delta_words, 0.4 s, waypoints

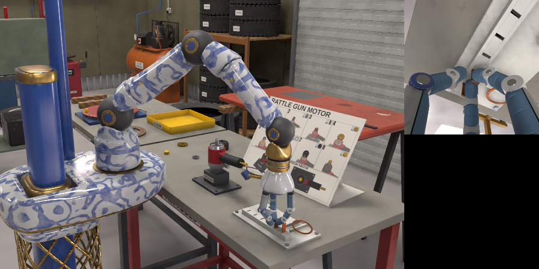R 203 585 1096, 0 100 0, 84 0 54, 7, tips 0 -16 147, 8 5 146, -9 5 146. Base. Camera 637, 0 30 95, 100 0 0

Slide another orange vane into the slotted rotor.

R up 1 close 4t500500501i498499500m505499499 B500500500
